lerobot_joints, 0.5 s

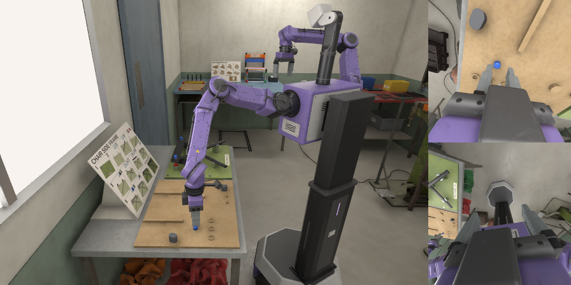R joints 151 24 72 99 2 -114 105, 356 -37 464, 0 0 -100, 0 -100 0, 94. L joints 146 65 -96 88 74 -56 -56, -62 701 54, 1 0 -100, 95 -32 1, 33. Torso joints 779. Base. Camera -743 992 702, 80 -43 -41, -47 -88 1
{"right_j1.pos": 150.5, "right_j2.pos": 24.1, "right_j3.pos": 72.0, "right_j4.pos": 99.3, "right_j5.pos": 2.3, "right_j6.pos": -113.9, "right_j7.pos": 105.1, "right_grip.pos": 100, "left_j1.pos": 146.3, "left_j2.pos": 64.5, "left_j3.pos": -95.9, "left_j4.pos": 88.0, "left_j5.pos": 73.9, "left_j6.pos": -55.6, "left_j7.pos": -55.6, "left_grip.pos": 35, "t1.pos": 778.8, "forward.pos": 0.0, "left.pos": 0.0, "turn_left.pos": 0.0}

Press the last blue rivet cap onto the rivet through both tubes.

{"right_j1.pos": 150.6, "right_j2.pos": 24.1, "right_j3.pos": 71.9, "right_j4.pos": 99.3, "right_j5.pos": 2.2, "right_j6.pos": -113.9, "right_j7.pos": 105.1, "right_grip.pos": 100, "left_j1.pos": 146.5, "left_j2.pos": 66.0, "left_j3.pos": -96.7, "left_j4.pos": 86.7, "left_j5.pos": 74.5, "left_j6.pos": -55.6, "left_j7.pos": -56.2, "left_grip.pos": 35, "t1.pos": 778.8, "forward.pos": 0.0, "left.pos": -0.1, "turn_left.pos": 0.0}
